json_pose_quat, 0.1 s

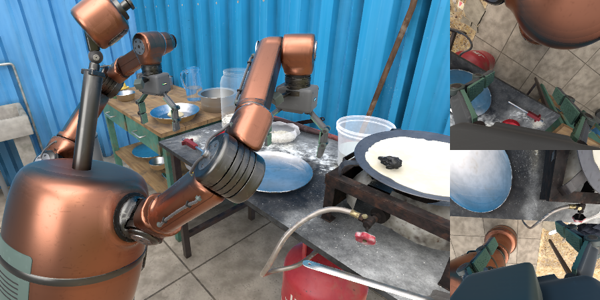R 478 -528 1037, 0 0 -100, 0 -100 0, 138. L 426 -70 1041, 0 0 -100, 0 100 0, 138. Camera -231 -783 1403, 74 51 -44, 55 -84 -4
{"right": {"position": [0.478, -0.528, 1.037], "rotation": [0.000, -1.000, 0.000, -0.001], "gripper": 0.138}, "left": {"position": [0.426, -0.070, 1.041], "rotation": [0.000, 0.000, 1.000, 0.000], "gripper": 0.138}}

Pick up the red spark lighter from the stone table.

{"right": {"position": [0.483, -0.530, 1.036]}, "left": {"position": [0.431, -0.068, 1.039], "rotation": [-0.004, -0.009, 1.000, -0.005], "gripper": 0.098}}
